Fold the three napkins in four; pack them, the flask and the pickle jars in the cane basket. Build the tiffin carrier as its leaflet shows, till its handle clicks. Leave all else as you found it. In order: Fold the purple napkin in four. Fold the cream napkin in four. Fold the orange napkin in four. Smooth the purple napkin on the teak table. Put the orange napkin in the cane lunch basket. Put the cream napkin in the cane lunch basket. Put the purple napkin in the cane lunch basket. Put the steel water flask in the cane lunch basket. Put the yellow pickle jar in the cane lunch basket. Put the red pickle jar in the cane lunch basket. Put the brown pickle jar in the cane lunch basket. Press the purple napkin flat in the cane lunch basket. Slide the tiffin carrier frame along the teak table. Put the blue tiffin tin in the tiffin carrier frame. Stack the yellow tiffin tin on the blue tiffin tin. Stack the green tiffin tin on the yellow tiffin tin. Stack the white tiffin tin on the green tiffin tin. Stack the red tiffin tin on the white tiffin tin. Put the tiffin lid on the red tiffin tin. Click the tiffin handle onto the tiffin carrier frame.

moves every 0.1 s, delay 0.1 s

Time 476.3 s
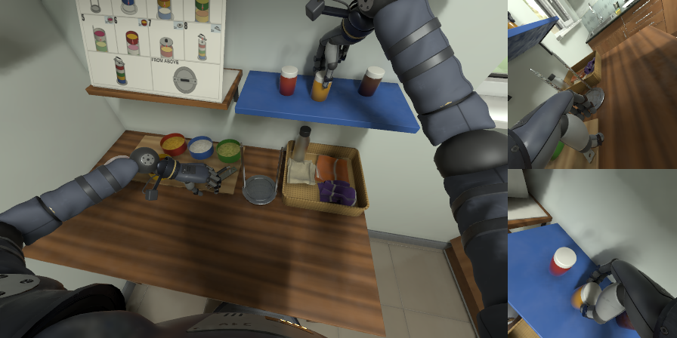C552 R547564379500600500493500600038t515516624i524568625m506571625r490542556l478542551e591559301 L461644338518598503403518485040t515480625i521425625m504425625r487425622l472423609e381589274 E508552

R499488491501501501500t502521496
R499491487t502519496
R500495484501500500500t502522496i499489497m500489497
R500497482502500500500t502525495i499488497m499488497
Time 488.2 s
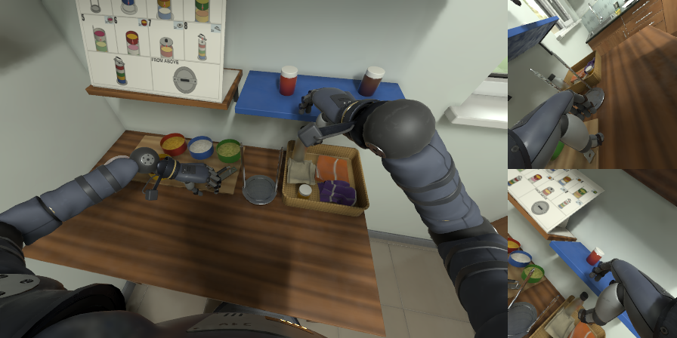C552 R532569340493591540484459590065t515507624i523587625m507587625r490540566l478539559e597588287 L461644338517598503403518485040t515480625i521425625m504425625r487425622l472423609e381589274 E508552

R492479525494500499500
R493479526494500499500
R493479525493499499500
R493480524493500499500
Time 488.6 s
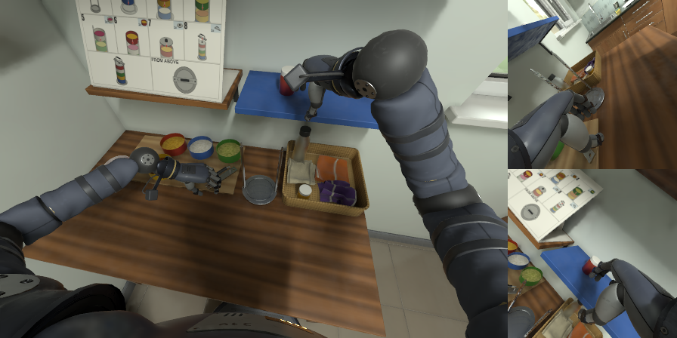C552 R529560351494595531484469594065t515507624i523587625m507587625r490540566l478539559e589578297 L461644338517598503403518485040t515480625i521425625m504425625r487425622l472423609e381589274 E508552

R494484525494500499500
R495489526494500499500e490477511
R497494527494500499500e494475509
R499498528494500499500e497475507
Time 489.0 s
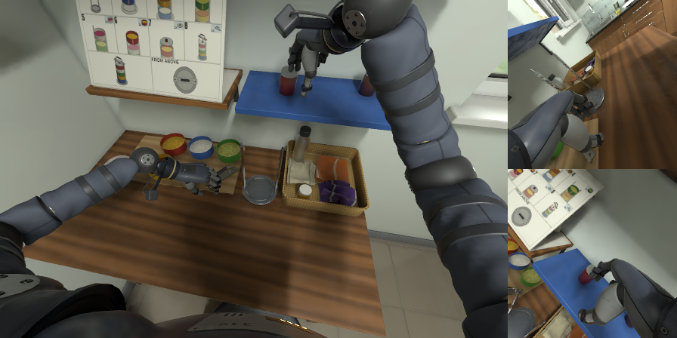C552 R527554361496598520483479596065t515507624i523587625m507587625r490540566l478539559e584567302 L461644338518598503403518485040t515480625i521425625m504425625r487425622l472423609e381589274 E508552

R499501528494500499500e497475506
R498501527495500499500e496476505
R498500526495500499500e493477505
R499500525495500499500e493476504
